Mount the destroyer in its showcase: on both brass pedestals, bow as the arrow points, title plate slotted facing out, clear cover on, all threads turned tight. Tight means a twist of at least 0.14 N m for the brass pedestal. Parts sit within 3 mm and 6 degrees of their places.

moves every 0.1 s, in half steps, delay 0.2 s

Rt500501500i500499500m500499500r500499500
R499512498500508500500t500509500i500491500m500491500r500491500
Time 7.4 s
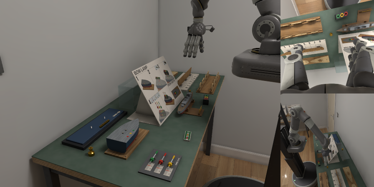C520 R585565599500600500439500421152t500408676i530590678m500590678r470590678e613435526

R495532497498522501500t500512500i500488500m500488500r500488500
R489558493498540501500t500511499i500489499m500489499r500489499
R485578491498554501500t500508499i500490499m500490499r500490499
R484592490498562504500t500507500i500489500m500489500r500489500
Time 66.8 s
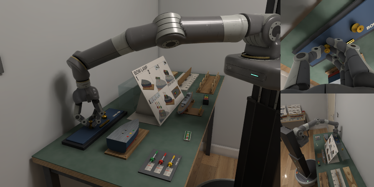C520 R438621479505600504579493561015t500481675i530506674m500519679r470506674e522517448

R502498501500394500500
R502498501502396501500e503468497
R502500501500396500500
R500500500500396500500
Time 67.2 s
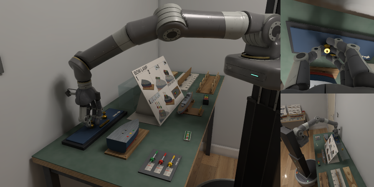C520 R438621479501600507511493599015t500481675i530506674m500519679r470506674e523510448

R499498502500396500500
R501500503500396500500t500501500
R501500503500396500500
R500498500500394500500
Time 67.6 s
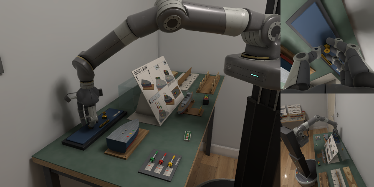C520 R438621478496600505436493577015t500481675i530506674m500519679r470506674e523502452

R500500500500394500500
R499500502500396500500t500502499e498486542
R499500502500396500500
R500500500500396500500
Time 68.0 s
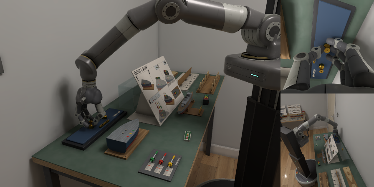C520 R438621478493600501400493506015t500481675i530506674m500519679r470506674e523497461

R500500500498394499500
R499498502498394499500
R497500501500396500500
R498500499500396500500t500501500
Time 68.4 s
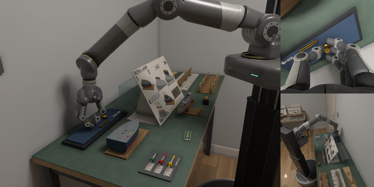C520 R438621479495600495427493433014t500482675i530506674m500519679r470506674e523497472

R501500498500396500500
R500500500500396500500
R500500500500398500500
R500500500500400500500e495520507
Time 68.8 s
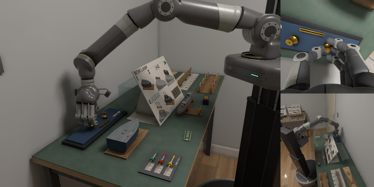C520 R438621478499600493498493400015t500482675i530506674m500519679r470506674e522501479

R500500500500400500500
R501500498500408500500
R500500500500422500500
R500500500500446500500
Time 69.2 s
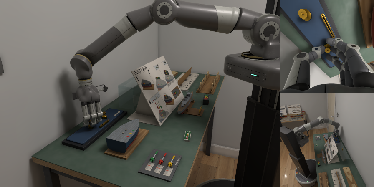C520 R438621479504600495567493426014t500482675i530506674m500519679r470506674e521505481

R501500498500476500500
hold
hold
Rt500499500i500505504m500494499r500504504
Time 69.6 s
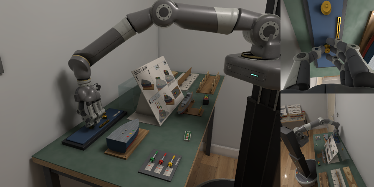C520 R438621479506600496588493452014t500482675i530506674m500519679r470506674e521506481

Rt500498500i500504504
Rt500498501i500503504m500494500r500502504
Ri500498501m500495500r500498501
Rt500502500i500499500m500499500r500499500
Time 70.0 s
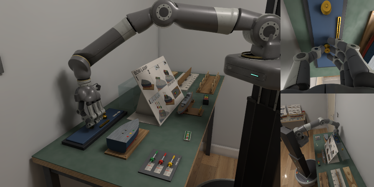C520 R438621478506600496587493452011t500480675i530510678m500515679r470510678e521506481

Rt500510496i500496497m500495497r500496497
Rt500518492i500493496m500491495r500493496
Rt500519491i500493496m500489495r500492496
R500498500500504500500t500517493i500494498m500488496
R501498498500526500500m500487495
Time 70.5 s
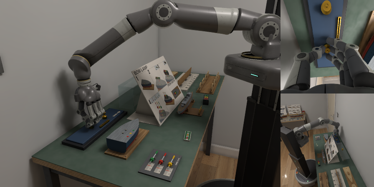C520 R438621479506600496587493452007t500485674i530503674m500515678r470503675e521506481

R503498499500554500500m500486495r500498500
R503498499500578500500i500498500m500485494r500498500
R503498499500594500500m500484494
R503498499500602500500
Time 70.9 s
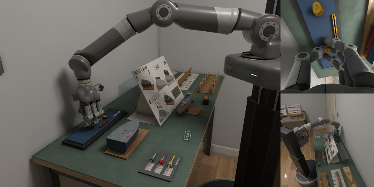C520 R438621479505600494564493424007t500486674i530500674m500516678r470500674e521505481

R501498498500604500500t500515493r500499500
R501498496502602501500
R501498496502602501500
R499498497500602500500
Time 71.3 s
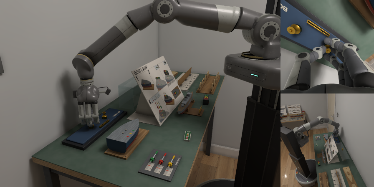C520 R438621479500600493491493401006t500486674i530499674m500516678r470499674e522500478

R499498497500602500500
R499498497502602501500
R499498497502602501500
R497498497500602500500e502500446
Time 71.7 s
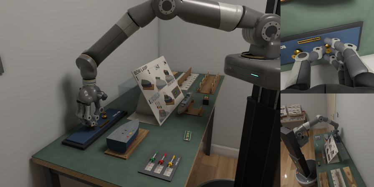C520 R438622479495600495424493436006t500486674i530499674m500516678r470498674e523497471

R496498499501604498500
R496498499503606499500
R496498499502606501500
R497498501500606500500
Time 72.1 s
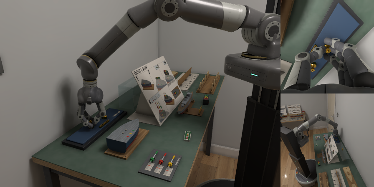C520 R438622478493600500401493510006t500486674i530499674m500515678r470498674e523498460

R497498501501606498500
R497498501501608498500
R497498503502608501500
R497498503500608500500
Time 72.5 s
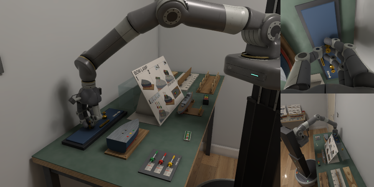C520 R438622478496600505439493579007t500486674i530499674m500516678r470498674e524503451

R499498504501606498500
R499500504501606498500i500499500m500483494
R499498504500606500500
R501498504500606500500
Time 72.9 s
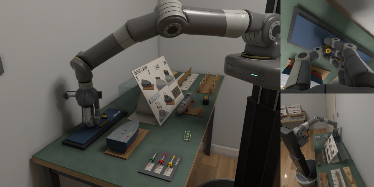C520 R438622478501600507517493598006t500486674i530499674m500515678r470498674e523512447

R501500504500608500500
R501500504500608500500e498534506
R503500503498606499500
R503500503497606501500
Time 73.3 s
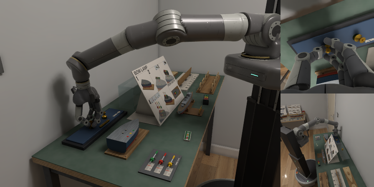C520 R437622478506600505583492555006t500486674i530498674m500515679r470498674e522519448

R503500503499608502500
R504500501500608500500m500482493r500499500
R502500501500602500500
R502500501500588500500
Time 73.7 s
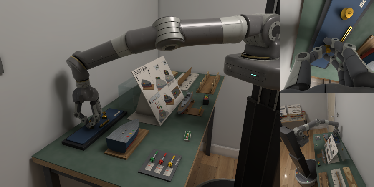C520 R437622479507600499597493476006t500485675i530498674m500515679r470498674e522523449

R502500501500568500500
R503500499500536500500
R503500499499510502500
hold
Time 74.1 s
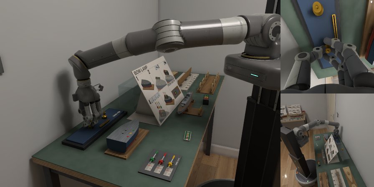C520 R438622479506600495573492432006t500485674i530498674m500515679r470498674e522524449

hold
R501500498502494501500t500511496m500487495
R501498496502486501500t500503499m500496499
R503500497500460500500t500499500i500501500m500501500r500501500e501500498
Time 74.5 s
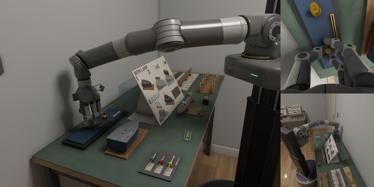C520 R438622479505600495573493433006t500485675i530498674m500515679r470498674e522524448

R501500496500432500500t500498499i500503500m500503500r500503500
R501500498500408500500t500497499i500504500m500504500r500504500
R501500498500394500500t500497500i500505501m500505500r500505501
R503500499500390500500t500498500m500502500
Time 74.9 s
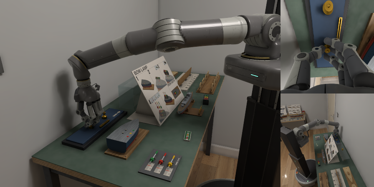C520 R438622478507600498596493473012t500482675i530500674m500517679r470500674e522523449

R500498500500394500500t500498500i500502500r500502500e503488492
R500500500500396500500
R500500500500394500500i500506501r500506501
R500498500500396500500t500501500i500511502m500499499r500511502
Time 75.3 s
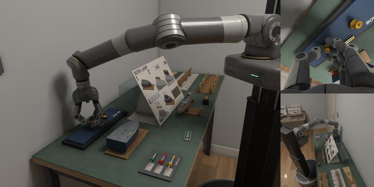C520 R438622478506600503585493552017t500480675i530503674m500520679r470503674e522520448

R502498501500396500500i500510503r500511503
R502500501500394500500t500501501i500508503r500508503
R500500500500396500500i500505502m500499500r500505502
R500500500500396500500
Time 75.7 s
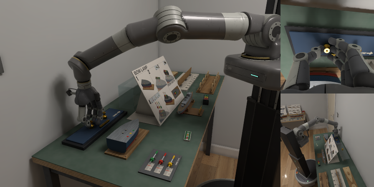C520 R438622479502600507521493597015t500480675i530513677m500519678r470514677e523512447

R502500501499394502500
R502500501500396500500t500501500e503464516
R502498501500396500500
R500500500500396500500
